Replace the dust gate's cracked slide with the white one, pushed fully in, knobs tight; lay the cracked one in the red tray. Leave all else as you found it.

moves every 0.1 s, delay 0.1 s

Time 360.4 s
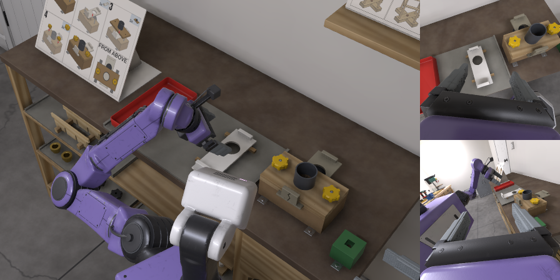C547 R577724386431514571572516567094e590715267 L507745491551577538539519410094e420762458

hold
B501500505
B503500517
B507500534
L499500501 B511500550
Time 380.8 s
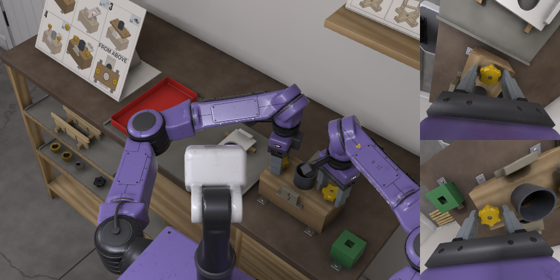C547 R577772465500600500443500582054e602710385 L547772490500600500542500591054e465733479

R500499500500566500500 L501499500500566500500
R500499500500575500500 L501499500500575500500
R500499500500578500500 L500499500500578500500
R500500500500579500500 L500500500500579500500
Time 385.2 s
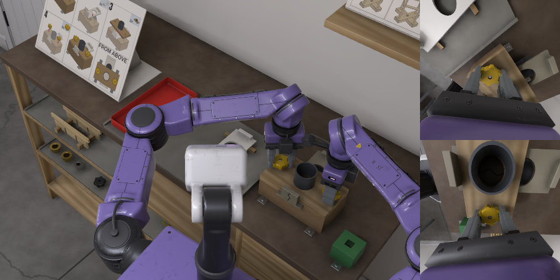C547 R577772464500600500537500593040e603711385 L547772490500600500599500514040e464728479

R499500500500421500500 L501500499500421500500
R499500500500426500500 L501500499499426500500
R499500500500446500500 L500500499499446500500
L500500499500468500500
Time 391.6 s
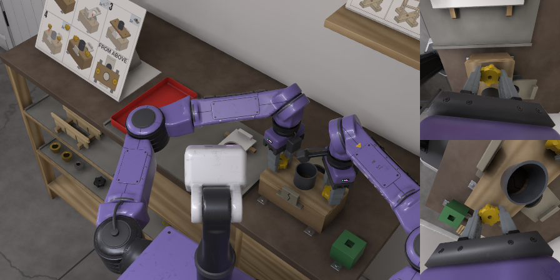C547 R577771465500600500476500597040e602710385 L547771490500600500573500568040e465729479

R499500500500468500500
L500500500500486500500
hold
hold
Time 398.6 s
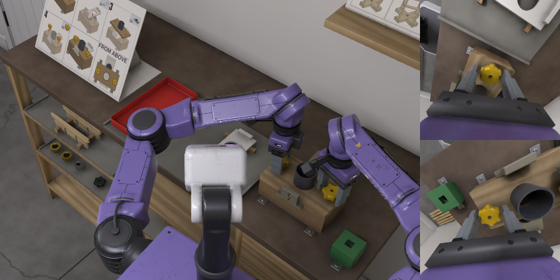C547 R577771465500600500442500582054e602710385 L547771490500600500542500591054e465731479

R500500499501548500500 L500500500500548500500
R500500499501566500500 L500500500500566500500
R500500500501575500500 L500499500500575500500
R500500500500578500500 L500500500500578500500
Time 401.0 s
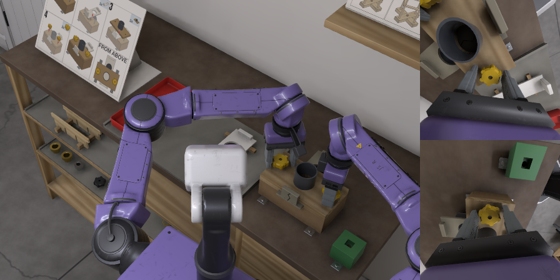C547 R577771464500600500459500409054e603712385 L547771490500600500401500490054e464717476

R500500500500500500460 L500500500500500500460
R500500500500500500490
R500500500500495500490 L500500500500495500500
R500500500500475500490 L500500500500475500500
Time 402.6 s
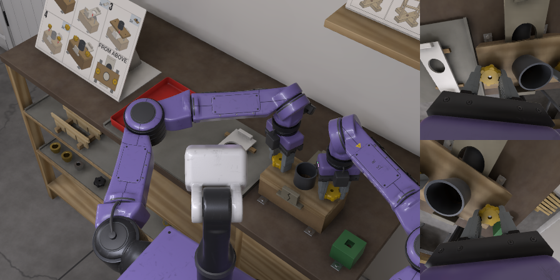C547 R577771464500600500597500524040e603711385 L547771490500600500569500428040e464723478

R499500501500421500500 L500499499500420500500
R499500501500420500500 L500499499500421500500
R499500501500420500500 L500499499500421500500
R499500500500420500500 L501499499500421500500
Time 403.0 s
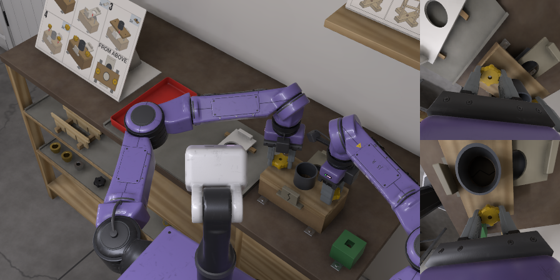C547 R577771464500600500556500583040e603710385 L547771490500600500600500492040e464726478

R499500500500420500500 L501499499500420500500
R499500500500420500500 L501499499500420500500
R499499500500425500500 L501499499500425500500
R499497500500446500500 L500497499500446500500
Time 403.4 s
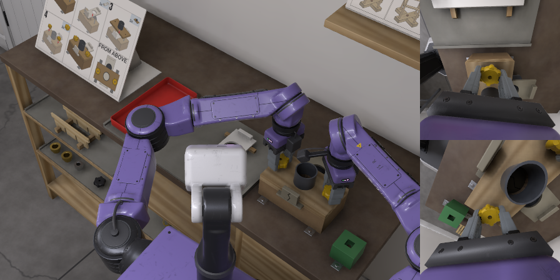C547 R577771465500600500476500597040e603710384 L547771490500600500572500569040e465729479

R499495500500469500500 L500495499
R499495500500487500500 L500496500500487500500
hold
L500498500
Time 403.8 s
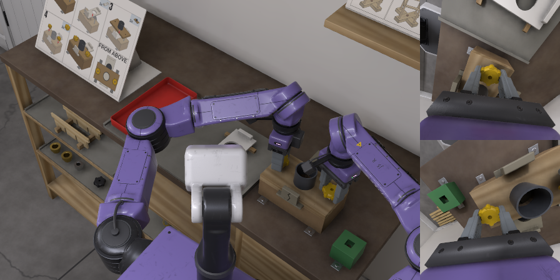C547 R577770465500600501442500582040e602710384 L547770490500600500543500590040e465730479

hold
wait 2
R499490499 L500490500
R501480499500501500500 L499480500500501500500
R506475497500507500500 L492475503500505500500
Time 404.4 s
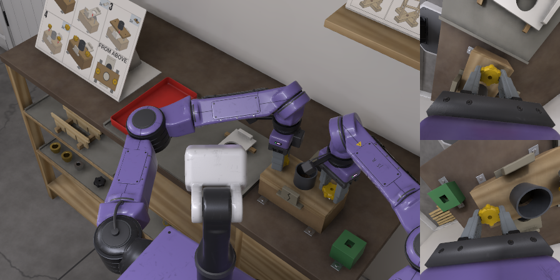C547 R577770465500600500442500581040e602709384 L547769490500600500542500591040e465730479

R514476495500514500500 L483478507500511500500
R526487491500525500500 L468490515500521500500
R537498489500534500500 L457503522500529500500
R543509487500540500500 L451520525500535500500
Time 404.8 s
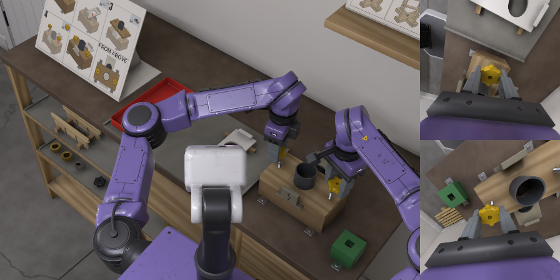C547 R580763463500600501452500587040e602707382 L543763491500600500550500587040e462726479

R543517486500542500500 L453534523499535500500
R539529487500542500500 L465549516499531501500
R533541489500541500500 L479557510500524501500e479528502
R523553493500535500500 L490555504500517501500e489528502
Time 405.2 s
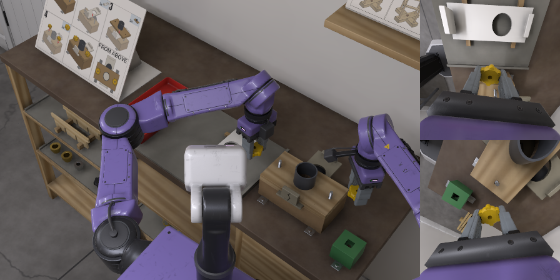C547 R593767460500600501492499600040e609709377 L529771499500600500577500564040e449729479

R513558496500528500500 L497546502500512500500e492524501
R505553498500520500500 L499534500e495514500
R501543499500514500500 L499523500e497509500
R500531499 L499513499
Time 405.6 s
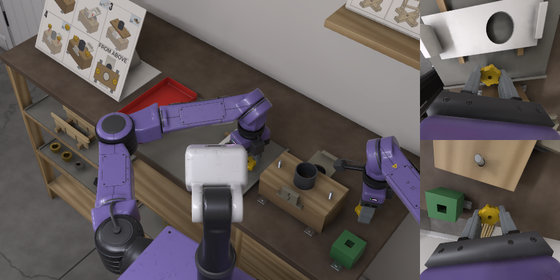C547 R599783458500600500526500597040e613716376 L527786500500600500587501550040e446736479

R500522499
R500514499
L500501500
hold
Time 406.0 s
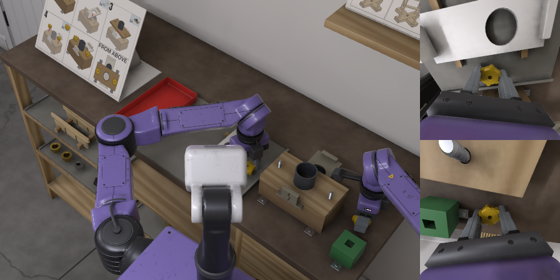C547 R599791458500600500532500595040e614720377 L527790500500600500587500549040e445737479

L500500500
hold
hold
R500500500500500500522 L500500500500500500522
hold
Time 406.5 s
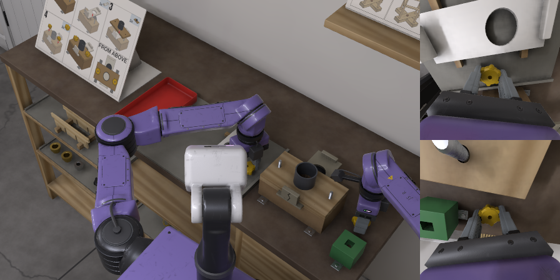C547 R599792458500600500532500595042e614720377 L527790500500600500587500550040e446737479

hold
hold
R500494500 L500494500
R500483500 L500485500
R499467501501503500500 L499473499502504499500
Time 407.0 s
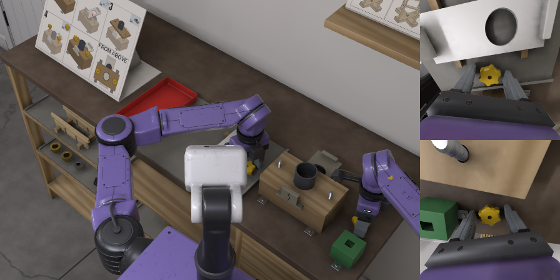C547 R599792458500600500532500595062e614720377 L527790500500600500587500549062e446737479

R496452503503507500500 L496462498504511498500
R491441505506514501500 L493459497506521496500
R485435509509521502500 L490463496508529495500
R478437513511529503518 L488470495510535495512
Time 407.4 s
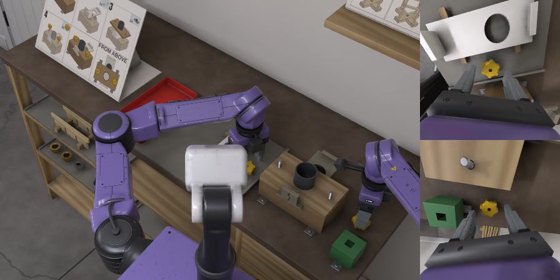C547 R597778459500600504540497592062e613713374 L526779499503600504592496538062e442732478

R471443518514534505500 L487476495512537495500
R463455522515538507500 L487478495514538495500
R457466525516539509500 L486479495515538496500
R452479528516540511500 L486479495515538498500
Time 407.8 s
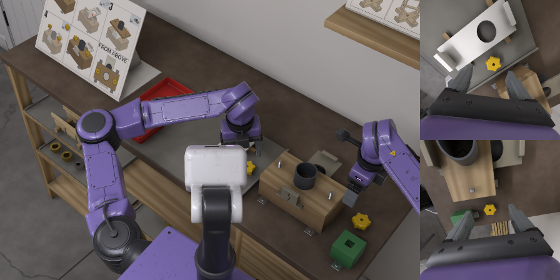C547 R590762463499599516566489575080e611709373 L522772498510599512599489505074e435730476

R448488530516540513500 L487480495516538499500
R447495530516538514500 L487480495517537500500
R449498529515536515500 L488481495517535501500
R456499525513530514500 L489483496515530501500
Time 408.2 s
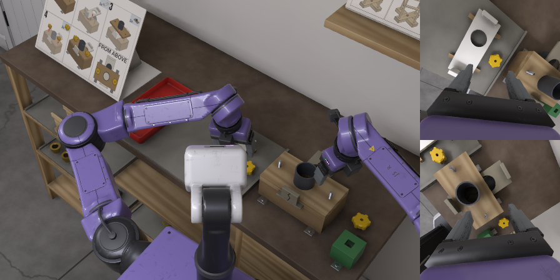C547 R575757472498595532591489539080e609709377 L518765496519595523593490463074e426729473

R465500519511523512500 L491486496512524501500
R476500513507516508500 L494491498508516501500
R487501507504509505500 L497495499505509501500
hold
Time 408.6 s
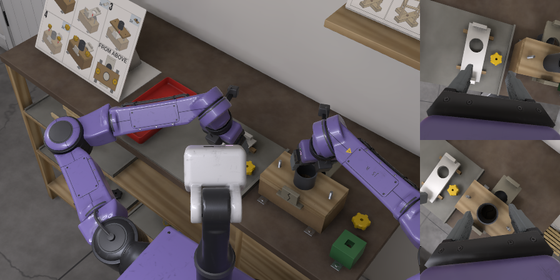C547 R563757478497590544599498511080e606710381 L515761495526592530578498438074e420729469

R499500501501501501500
R500500500
R500500500
hold
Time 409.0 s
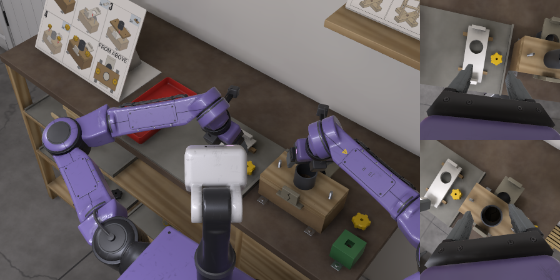C547 R562757479497589546600500508080e606711381 L515760495526591531576500435074e419729469

hold
R500510500
R500520500
R501528500500499500500
R501531500
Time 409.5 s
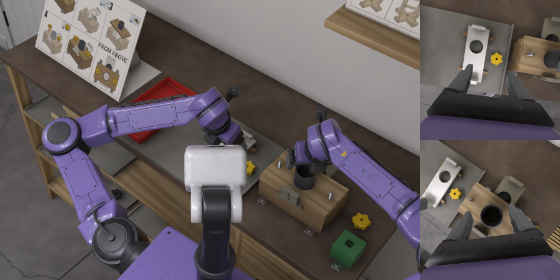C547 R562761479497589546600500508080e606712382 L515760495526591531576500435074e419729469

R501530500
R500527499
R500519500
hold
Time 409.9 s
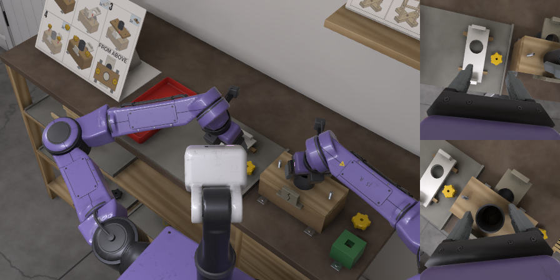C547 R562769479496589546600500509080e608715382 L515760495526591531576500435074e419729469

hold
hold
hold
R500500499500500500460
R500500500500500500460
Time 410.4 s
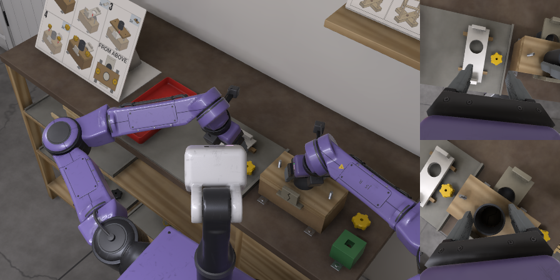C547 R562771479496589546600500509080e608716383 L515760495526591531576500435074e419729469

R500500500500500500460
R500499500500500500490
R500499500500500500490
R500499500500500500490
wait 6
R500499499
hold
hold
R500489499
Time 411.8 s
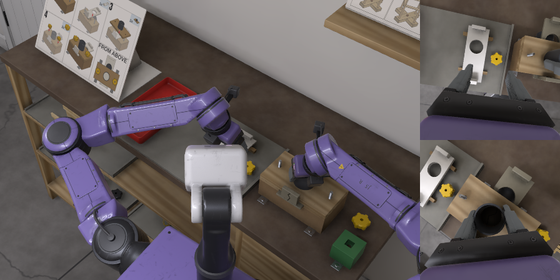C547 R562771479496589546600500509058e608716383 L515760495526591531576500435074e419729469

R500478499
R500468500
R501463499 L501499498
R509465500 L506499494
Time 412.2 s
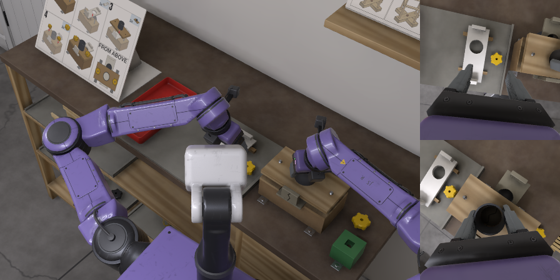C547 R562765479496589546600500509058e607714382 L515760495526591531576500435074e419729469

R520469500 L514499488e513499507
R540479500 L526499478
R558488500 L538499468
R571495499 L548499460501500499500
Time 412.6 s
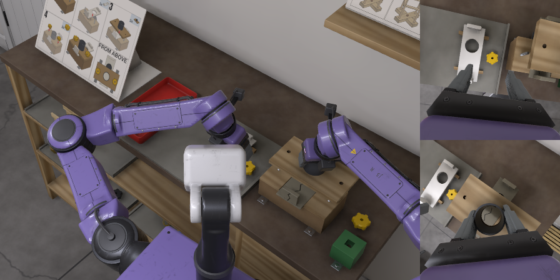C547 R568756479496589546600500509058e608711380 L519760491526591531576500435074e422729471

R577498499 L554499455
R579499499 L557499453
R577498499 L556499452501500499500
R572498499 L552499456
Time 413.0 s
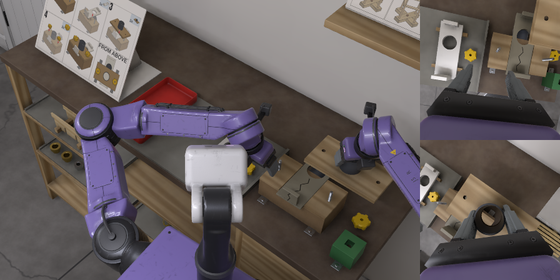C547 R591755479496589546600500509058e614714374 L536760478527591532576500435074e437725476

R564499499 L546499461
R549499499 L535499470
R534499499 L524499479500501499500
R518499500
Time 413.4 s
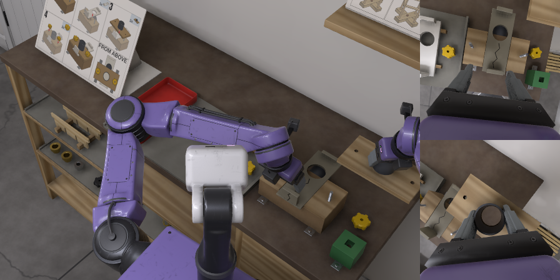C547 R611755479496589546600500509058e616716371 L550759467527591533576501436074e455720477

R508499500
L501500498
hold
hold
hold
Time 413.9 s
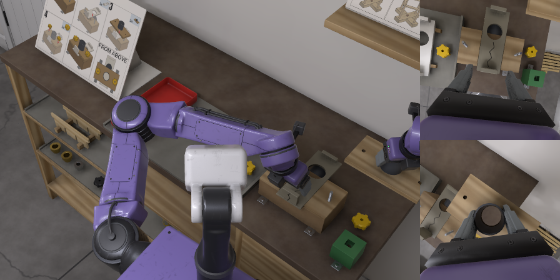C547 R614755479496589546600500509058e617717371 L552759465528590532576500435074e459719477

hold
L501510502e502508502
L503521504e502514504
L503530504
L503532503
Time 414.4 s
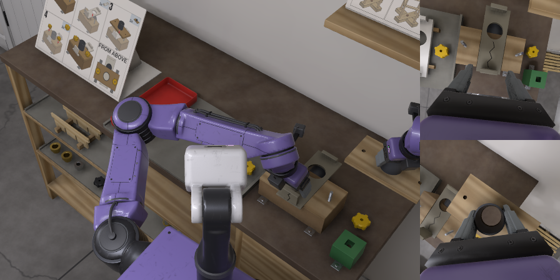C547 R614755479496589546600500509058e617717371 L552763466528590532576500435074e459721478

L501531502
L500528500
L500520500
hold
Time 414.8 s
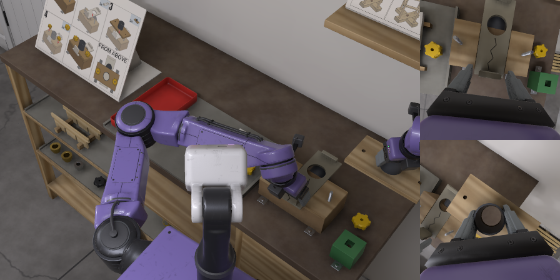C547 R614755479496589546600500509058e617717371 L553772466528591532576500435074e459726479

L500504500
hold
hold
L500500500500500500460
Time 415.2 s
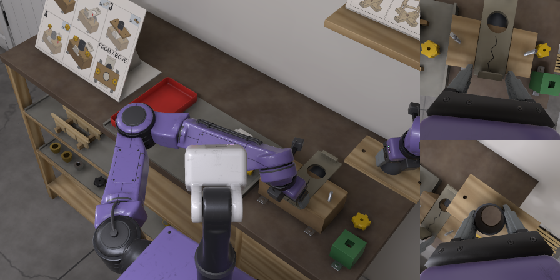C547 R614755479496589546600500509058e617717371 L553774466528590532576500435074e459727479

L500500500500500500460
L500500500500500500460
L499500500500500500490
L499500500500500500490
L499500500500500500490
hold
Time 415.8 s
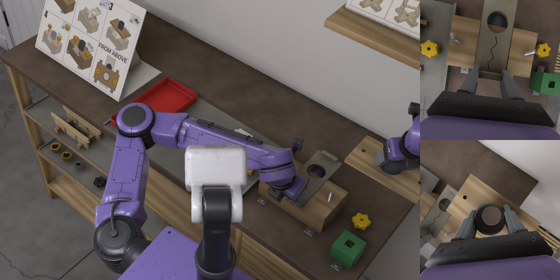C547 R614755479496589546600500509058e617717371 L553774466528590532576500435047e459727479

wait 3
L500488499
L500476500
L499462501
L494456504
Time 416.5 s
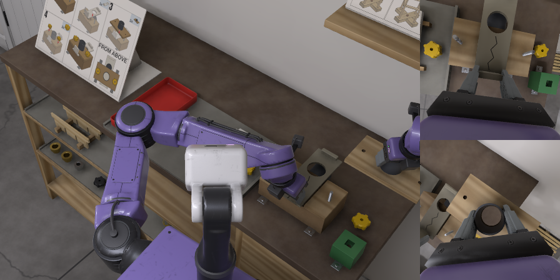C547 R614755480496589546600500509058e617717371 L553769466528591532576500435047e459725479

L481461512
L467471522
L453486532
L444497539
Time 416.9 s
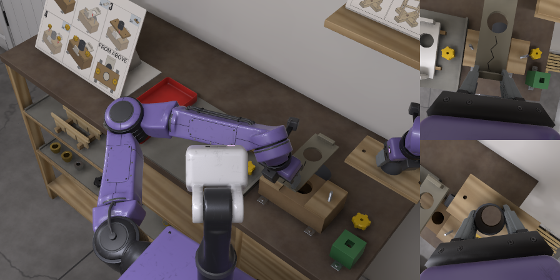C547 R614755479496589546600500509058e617717371 L547759470528590532576500435047e454721478

L439504542
L438508543
L437509543
L437509543
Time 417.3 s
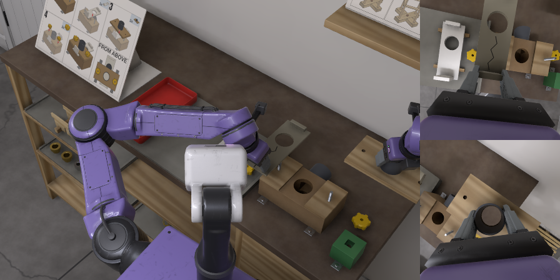C547 R614755480496589546600500509058e617717371 L529760483528590532576500435047e434725475

L437509542
L437509543
L437509543
L437508543
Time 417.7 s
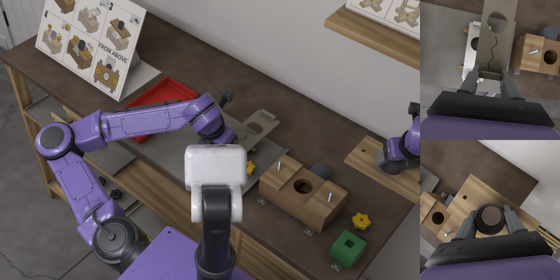C547 R614755479496589546600500509058e617717371 L510763496528590532576500435047e415732467

L437508543
L437508543
L437508543
L437509543
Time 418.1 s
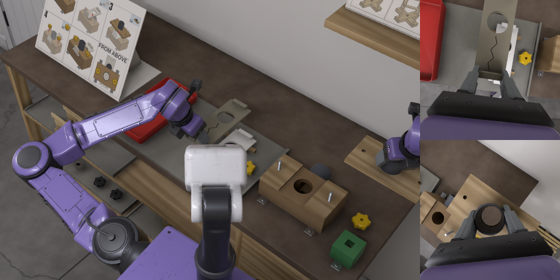C547 R614755479496589546600500509058e617717371 L488766511528591532576500435047e401738455

L437508543
L437508543
L437509543
L437510543
